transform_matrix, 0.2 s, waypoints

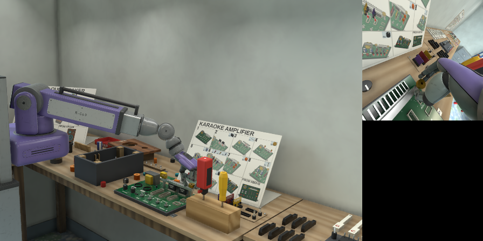R 443 -486 75, -1 1 -100, 34 -94 -1, 31, tips 15 25 122, 24 71 123, 6 70 123, -8 31 78, -18 32 69. Base. Camera -685 -1486 646, 71 67 -21, 69 -72 3
matrix: 0.941 0.339 -0.014 0.443 0.339 -0.941 0.006 -0.486 -0.011 -0.010 -1.000 0.075; gripper: 0.031; thumb: 0.015 0.025 0.122; index: 0.024 0.071 0.123; middle: 0.006 0.070 0.123; ring: -0.008 0.031 0.078; little: -0.018 0.032 0.069
base: 0.000 0.000 0.000

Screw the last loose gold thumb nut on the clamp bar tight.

matrix: 0.707 0.707 -0.004 0.442 0.707 -0.707 0.004 -0.487 0.000 -0.005 -1.000 0.075; gripper: 0.030; middle: 0.006 0.071 0.123; ring: -0.008 0.031 0.077; little: -0.018 0.032 0.070
